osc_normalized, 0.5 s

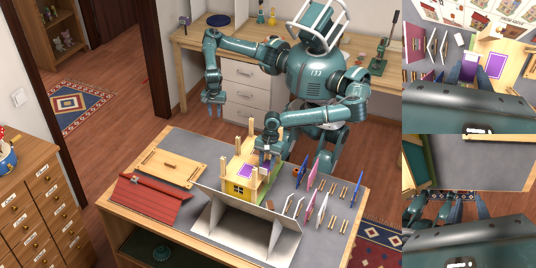R 448 -259 229, 0 0 -100, 49 -87 0, 30. L 553 125 211, 20 6 -98, 24 -97 -1, 35. Base. Camera 1546 820 1419, -52 -56 -65, -69 72 -6

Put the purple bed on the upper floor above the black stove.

[0.000, 0.000, 0.000, 0.000, 0.000, 0.000, 0.46, 0.106, -0.467, -0.142, -0.007, -0.008, 0.001, 0.47, 0.000, 0.000, 0.000]
